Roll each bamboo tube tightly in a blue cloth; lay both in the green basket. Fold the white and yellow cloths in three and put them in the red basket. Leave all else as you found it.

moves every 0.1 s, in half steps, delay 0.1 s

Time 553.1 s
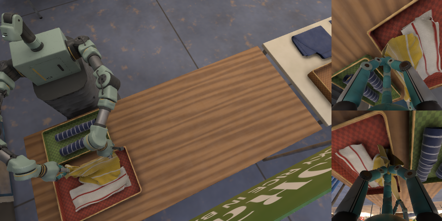C568 R365768266523597503533489594004t500493648i510507647m492507647e296709308 L423768293503600494541493409000t500502647i502492647m492496643e429704367

hold
L499500506
R497498504
R497498504
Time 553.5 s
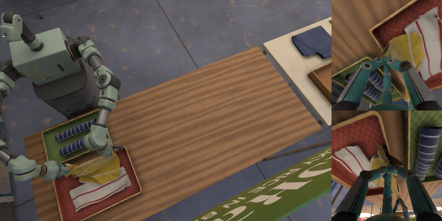C568 R365769268523597506534486593004t500493648i510507647m492507647e295709308 L422769294501600496541496409000t500502647i501492647m492497643e430704367

hold
hold
hold
hold
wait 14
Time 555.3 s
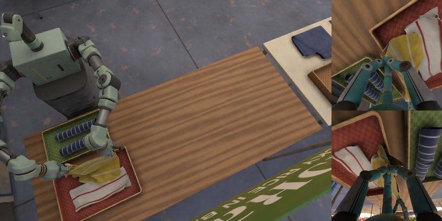C568 R364769268523597506534486593004t500493648i510507647m492507647e295709308 L422769294501600496541496409000t500502647i498491645m490499643e430704367

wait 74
R500488502496496501500 L500488502
R500476500491492502500 L502476500496502497500
R503462496487486506500 L503462496494502497500
R503450493482480507500 L505452493491502494500
R506444489477478506500 L506444489489500494500
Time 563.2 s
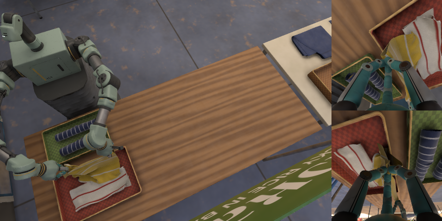C568 R365766268521598503530491595004t500493648i510507647m492507647e295708308 L423766294502600495541494409000t500502647i498491645m490499643e430703367

R509438485473476505500 L507440485485500493500
R510436480471478503500 L508438481481500490500
R513436476469478502500 L510438480481500490500
R513436474469478502500 L510438478480500490500
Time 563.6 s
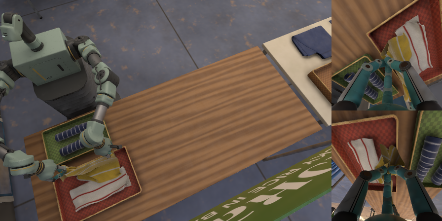C568 R366757264519598492518505598003t500493648i509507647m492507647e297703310 L424757291506599487540486410000t500502647i498491645m490499643e429698369

R513438472469478502500 L513440474479500492500
R514438470469478502500e520476512 L511442474479500492500
R514440470469478502500 L513442472479500492500
R516440470469480504500 L513440472480500490500
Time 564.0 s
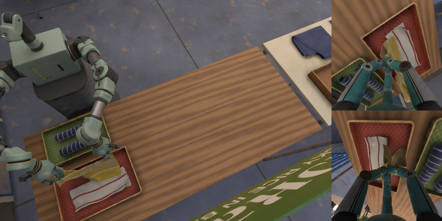C568 R368749260519596480508519598003t500493648i509507647m492507647e298699311 L426749286510597478539475411000t500502647i498491645m490499643e429694370

R514440470468480506500 L514438470478500490500
R514440470466480506500 L514438470476500489500
R514442468466480506500 L514440470476500489500
R517448466466480506500 L514446468476500489500
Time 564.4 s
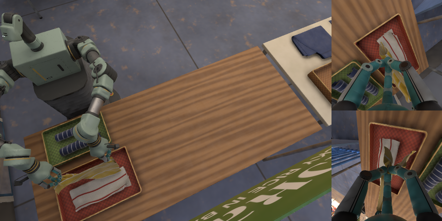C568 R371739253520591464495537593003t500493648i509508647m492507647e300695313 L429739280516592465537462415000t500502647i498491645m490500643e428691371

R517454465468480506500 L515450464476500489500
R519464463469480504500 L516462460476500489500
R518472459467482504500 L518472459476500489500
R521478453465484502500 L518480457474500489500
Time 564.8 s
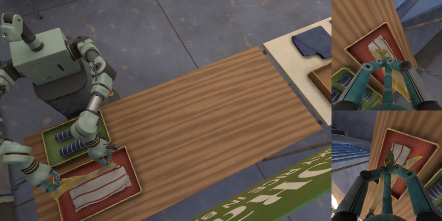C568 R374732247522585451484552584003t500493648i509508647m492507647e302693314 L432732274521586454535449421000t500502647i497491645m490500643e427689372

R524482450465484502500 L521482453474500487500
R525484446464484499500 L524484450472500487500
R527486444465484500500e526524501 L524486448472500487500
R523490443466486498500 L522490447474500489500
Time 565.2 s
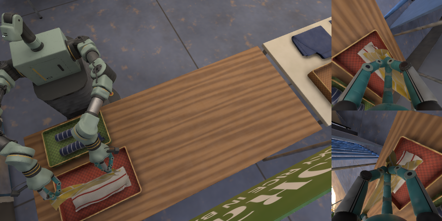C568 R378729238526575439476566571003t500493648i508508647m492507647e305695314 L435729266526577442531437429000t500502647i497491645m490500643e427691370

R523492445470488498500 L521492451478500490500
R519494455476490499500 L518494459481500492500
R515494466480492500500 L514498470485500493500
R508496481 L507496483t500485489i486519485
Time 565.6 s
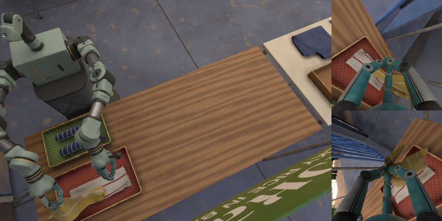C568 R382728230530565431473576559003t500493648i508508647m492507647e308699314 L439728258530569434528428436000t500502647i496491645m490500643e425695367

R503496493
hold
L499498504
Lt500491494i493514492m510499496
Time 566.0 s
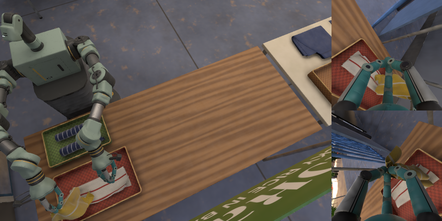C568 R383728227531562428471579554003t500493648i508508647m492507647e310700314 L440728255531566432527425440000t500502646i496492645m490501643e425696366

Lt500497498i502509498m502494501
Lt500499499i504508500m499493502
hold
Lt500498498i502507499
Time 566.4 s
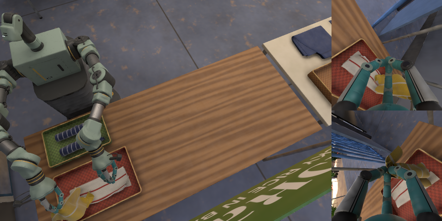C568 R383728227531562428471579554003t500493648i508508647m492507647e310700314 L440728255531566432527425440001t500505647i499493646m487498644e425696366

L495496505
hold
hold
L497498504
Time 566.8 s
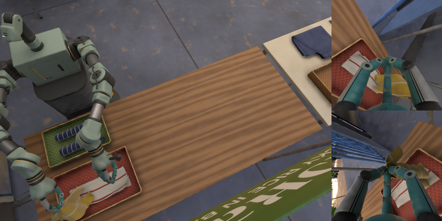C568 R383728227531562428471579554003t500493648i508508647m492507647e310700314 L440728255531566432527425440001t500506647i500494645m487495645e425696366

Lt500497498i501505499
L499498504
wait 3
Lt500501500i506502501m501498501
hold
Li505502502m502499501
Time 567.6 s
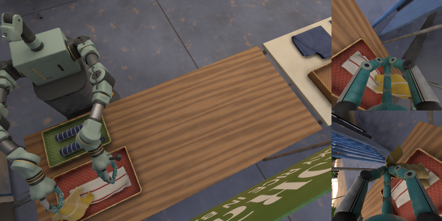C568 R383728227531562428471579555003t500493648i508508647m492507647e310700314 L440728255531566432527425440003t500508647i502494645m487494646e425696366

Lm502500500
Lt500498500m503501501
Lm503502500
Lt500501500m504502500
Lm504503499
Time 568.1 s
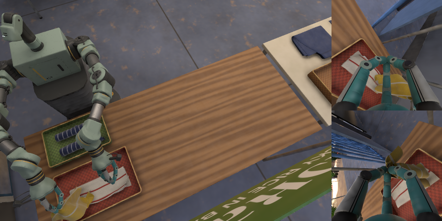C568 R383728227531562428471579555003t500493648i508508647m492507647e310700314 L440728255531566432527425440002t500508647i505495647m489493647e425696366

Lt500501499i500502499m504502499
Lm505502499
Li499501500m505502500
Lt500495498i494503497m506503497
Lt500489494i485507490m513507491
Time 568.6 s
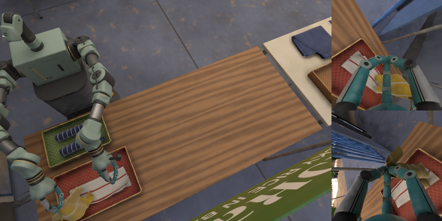C568 R383728227531562428471579555003t500493648i508508647m492507647e310700314 L440728255531566432527425440001t500510647i507496647m493496647e425696366

Lt500483490i478512483m520511484
Lt500490495i486507491m512506492
Lt500498499i496502498m503501498
Lt500499499i497501498m502501498
Lm502501498
Lt500498499
hold
Li496502498
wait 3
Lt500497499
hold
R497496506
R496486509 L496498509499502504500t500503500i501499499m499499499
R493472513 L495496517500504510500t500514501i512493501m489494501
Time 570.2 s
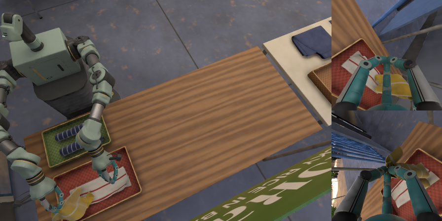C568 R383728227531562428471579555003t500493648i508508647m492507647e310700314 L440728255531566432527425440000t500508646i506496646m493496646e425696366

R492454521502498498500 L493496527503506517500t500518501i520489501m482490501
R489440528 L489494535506506523500t500518500i519489500m483490501
R487430536 L486496542507508528500i512493500
R484426540502500500500 L483496548507508530500i505497500
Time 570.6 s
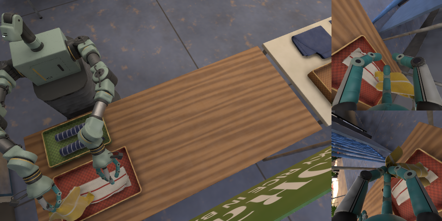C568 R382723229532562428471579555003t500493648i508508647m492507647e308697315 L439728258525569432530428438034t500525647i522487647m478488647e428696369

R483422546506500501500 L482498552506510532500
R485424548508500501500e499454518 L480498553506510532500i500501500
R486426554510502502500 L479500555508510534500
R485428558510502502500 L477502559508510532500m501500500
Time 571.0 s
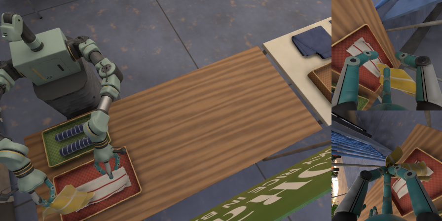C568 R380712235532564430471577557003t500493648i508508647m492507647e305690316 L436728265510574433539436434045t500530646i526484647m473485647e435695374

R484432562512502502500 L474502560508510534500
R483436566511500504500 L474504562508510532500
R483440568513502505500 L474504562508510534500
R485444570515502505500 L474506564508510532500
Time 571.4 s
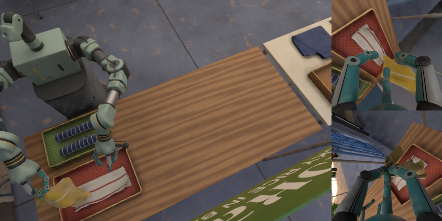C568 R378701244531568433471573561003t500493648i508508647m492507647e303682320 L432729274493577436546446429044t500530646i526485647m474485647e443697381

R486448575517502505500 L471506566508510534500
R487452577519502508500 L469508565508510532500
R487456581519500508500 L469508567508510534500
R486462583519500508500e510464530 L469510567508510534500
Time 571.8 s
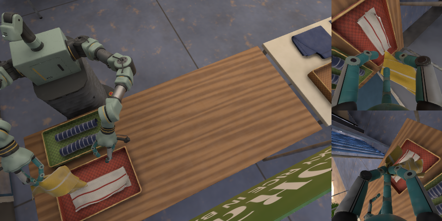C568 R376693255528574439469567567003t500493648i508508647m492507647e302676323 L428730284476577440551458425044t500530646i526485647m474485647e450700388

R484468583519500508500e505464529 L469510567508510534500
R484470583517500507500 L467510567508510532500
R484474584517502507500 L467510567508510532500
R482476584517500507500 L465510567508510532500
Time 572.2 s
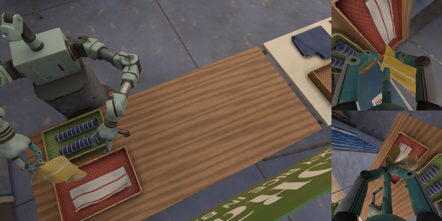C568 R375689266525580446467560573003t500493648i508508647m492507647e302669328 L423732293461574445553469421044t500530646i526485647m474485647e456705394

R483480580517500507500 L466512561506510532500
R482484572515500507500 L469510555507510528500
R485490560511500506500 L475508546506508523500
R487494548509500504500 L479506537505506517500
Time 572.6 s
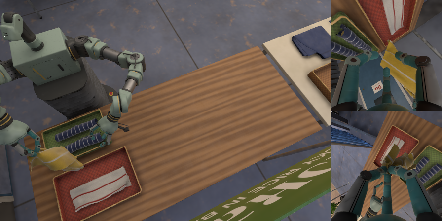C568 R372685280522586454465551578003t500493648i508508647m492507647e300664332 L417734304445567450553482417044t500530646i526485647m474485647e461711401

R490496531 L485502524502504513500
L489502514501502506500
R495496507502500500500 L495498505
hold
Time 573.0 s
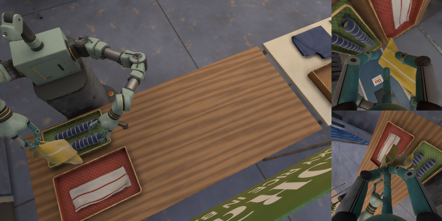C568 R371685286520588457464547580003t500493648i508508647m492507647e299663333 L415735308438563453552488416044t500530646i526485647m474485647e463715404

hold
hold
hold
hold
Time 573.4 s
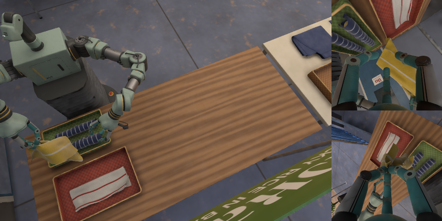C568 R371685286520588457464547581003t500493648i508508647m492507647e299662333 L415735308438563453552488415044t500530646i526485647m474485647e463715404

L496498499
R496498499
hold
hold
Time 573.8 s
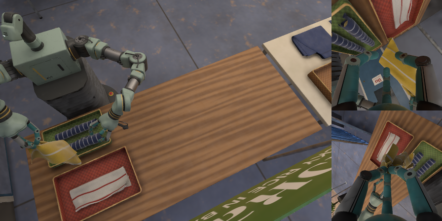C568 R371684286520588457464547580003t500493648i508508647m492507647e299662333 L415735308438563453552488415044t500530646i526485647m474485647e463715404

L496496501
hold
hold
hold
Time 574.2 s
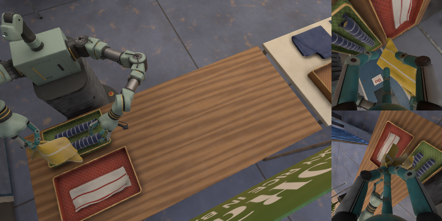C568 R371685286520588457464547580003t500493648i508508647m492507647e299663333 L415735308438563453552488415044t500530646i526485647m474485647e463715403

hold
hold
hold
hold
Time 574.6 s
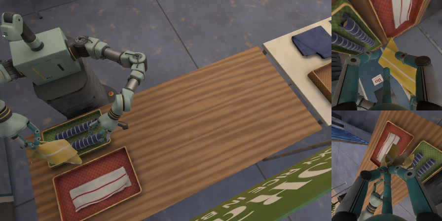C568 R371685286520588457464547580003t500493648i508508647m492507647e299663333 L415735308438563453552488415044t500530646i526485647m474485647e463715403

hold
hold
hold
hold
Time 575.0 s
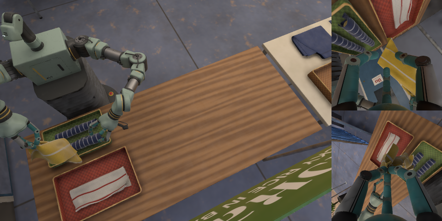C568 R371685286520588457464547580003t500493648i508508647m492507647e299663333 L415735308438563453552488415044t500530646i526485647m474485647e463715403

hold
B500501500
B500505500
B500510500
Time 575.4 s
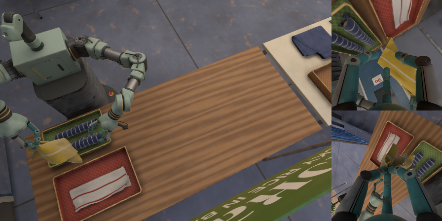C568 R371685286520588457464547580003t500493648i508508647m492507647e299663333 L415735308438563453552488415044t500530646i526485647m474485647e463715404

B500517500
B500523501
B500530501
B500535501
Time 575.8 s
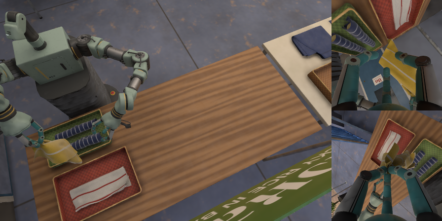C568 R376685288520588458464547581003t500493648i508508647m492507647e305663336 L419735310438563453552488415044t500530646i526485647m474485647e468715406

B500541500
B500546501
B500551501
B500555501
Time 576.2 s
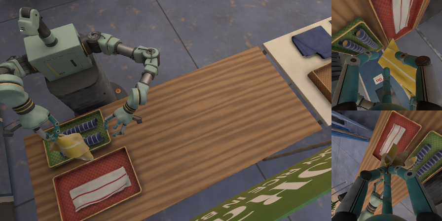C568 R391685295520588458464547580003t500493648i508508647m492507647e319663342 L434735317438563453552488416044t500530646i526485647m474485647e482715412

B500560501
B500564501
B500567501
B500569501
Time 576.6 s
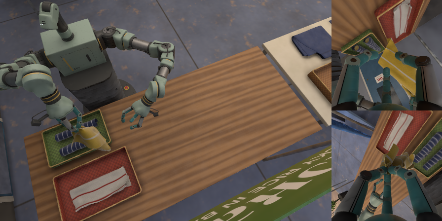C568 R412685304520588458463547580003t500493648i508508647m492507647e341663351 L456735327438563453553488416044t500530646i526485647m474485647e504715422

B500572501
B500574501
B500575502
B500575502
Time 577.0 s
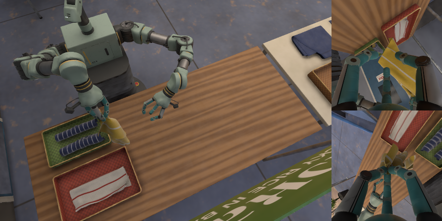C568 R435685314520588458463547580003t500493648i508508647m492507647e367663363 L479735337439563453553488416044t500530646i526485647m474485647e529715434

B500576502
B500576501
B500575501
B500573501
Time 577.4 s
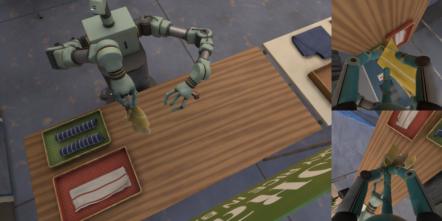C568 R467685329520588458463547580003t500493648i508508647m492507647e395663375 L510735351439563452553488416044t500530646i526485647m474485647e557715447

B500571501
B500569501
B500566501
B500562501
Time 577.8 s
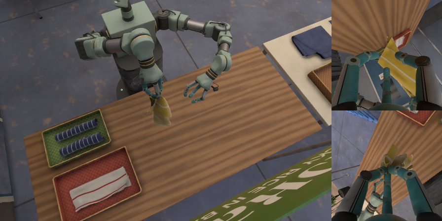C568 R490685339520588458462547580003t500493648i508508647m492507647e421663386 L534735362439563452553488416044t500530646i526485647m474485647e583715459

B500558501
B500554501
B500550501
B500545501
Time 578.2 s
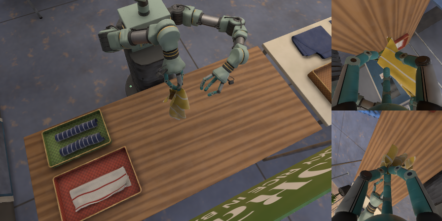C568 R513685349520588458462547580003t500493648i508508647m492507647e442663396 L556735372439563452554488416044t500530646i526485647m474485647e604714469

B500540501
L496498501 B500534501
B500528501
B500521500
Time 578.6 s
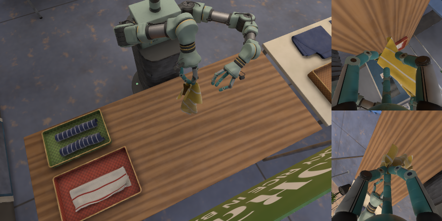C568 R531685358521588458462547580003t500493648i508508647m492507647e457663403 L574735380439563452554488417044t500530646i526485647m474485647e619714476

B500515500
B500509500
hold
hold
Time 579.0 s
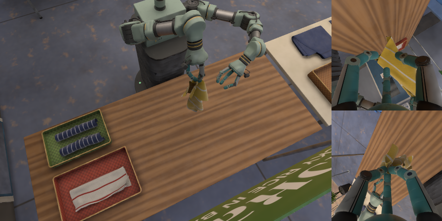C568 R537685360521588458462547580003t500493648i508508647m492507647e463663406 L580735383439563452554488417044t500530646i526485647m474485647e626715479

hold
hold
hold
hold
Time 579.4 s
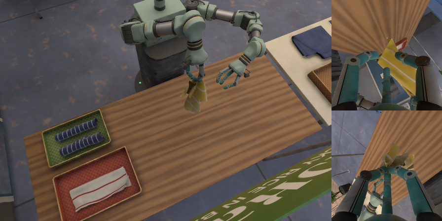C568 R537685360521588458462547580003t500493648i508508647m492507647e464663406 L580735383439563452554488417044t500530646i526485647m474485647e626715480

hold
hold
hold
hold
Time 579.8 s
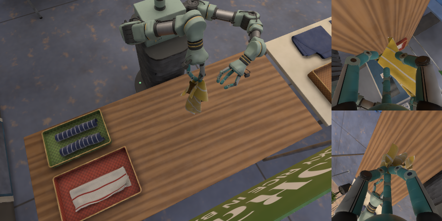C568 R537685360521588458462547580003t500493648i508508647m492507647e464663406 L580735383439563452554488417044t500530646i526485647m474485647e626715480

hold
hold
hold
hold
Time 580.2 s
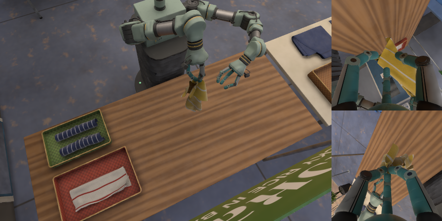C568 R537685360521588458462547580003t500493648i508508647m492507647e464663406 L580735383439563452554488417044t500530646i526485647m474485647e626715480

hold
hold
hold
hold
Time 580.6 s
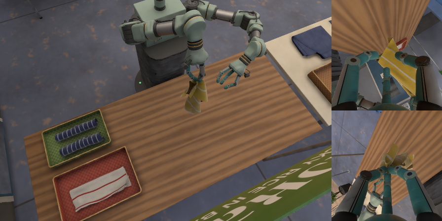C568 R537685360521588458462547580003t500493648i508508647m492507647e464663406 L580735383439563452554488417044t500530646i526485647m474485647e626715480

hold
hold
hold
hold
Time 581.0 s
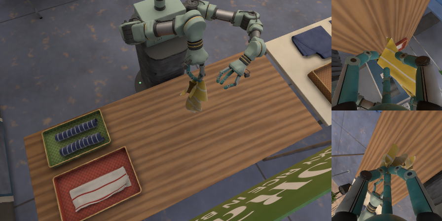C568 R537685360521588458462547580003t500493648i508508647m492507647e464663406 L580735383439563452554488417044t500530646i526485647m474485647e626715480

hold
hold
hold
hold
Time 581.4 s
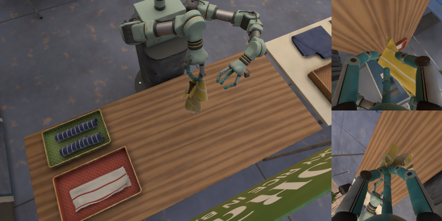C568 R537685360521588458462547580003t500493648i508508647m492507647e464663406 L580735383439563452554488417044t500530646i526485647m474485647e626715480

hold
hold
hold
hold
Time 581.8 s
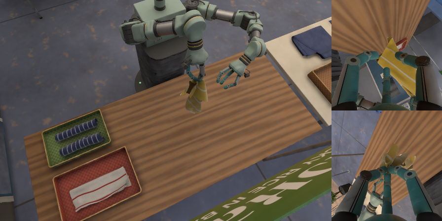C568 R537685360521588458462547580003t500493648i508508647m492507647e464663406 L580735383439563452554488417044t500530646i526485647m474485647e626715480

hold
hold
hold
hold
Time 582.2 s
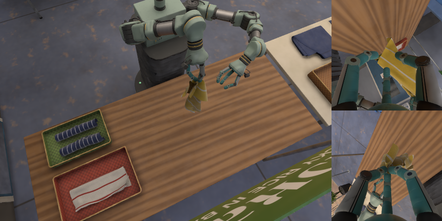C568 R537685360521588458462547580003t500493648i508508647m492507647e464663406 L580735383439563452554488417044t500530646i526485647m474485647e626715480

hold
hold
hold
hold
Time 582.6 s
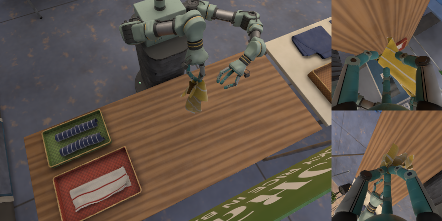C568 R537685360521588458462547580003t500493648i508508647m492507647e464663406 L580735383439563452554488417044t500530646i526485647m474485647e626715480

hold
hold
hold
hold
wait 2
